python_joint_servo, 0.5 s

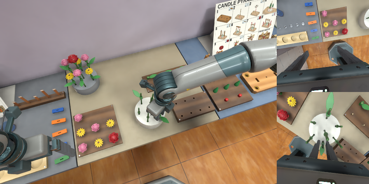R joints 112 22 -114 112 -76 69 54, 527 -60 97, 0 0 -100, 49 -87 0, 26. L joints -19 129 27 124 123 -73 45, 442 354 244, 0 0 -100, 0 -100 0, 128. Torso joints 597. Base. Camera 298 90 793, 47 -12 -88, -29 -96 -2
right.servo_j([1.947, 0.384, -1.982, 1.953, -1.331, 1.208, 0.935])
right.gripper.move(0.026)
left.servo_j([-0.328, 2.244, 0.473, 2.171, 2.139, -1.273, 0.786])
left.gripper.move(0.128)
torso.move(0.597)
base.move(0.000, 0.000, 0.000)

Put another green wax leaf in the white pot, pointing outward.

right.servo_j([2.054, 0.417, -1.888, 1.849, -1.172, 1.358, 0.678])
right.gripper.move(0.030)
left.servo_j([-0.330, 2.245, 0.473, 2.171, 2.138, -1.272, 0.786])
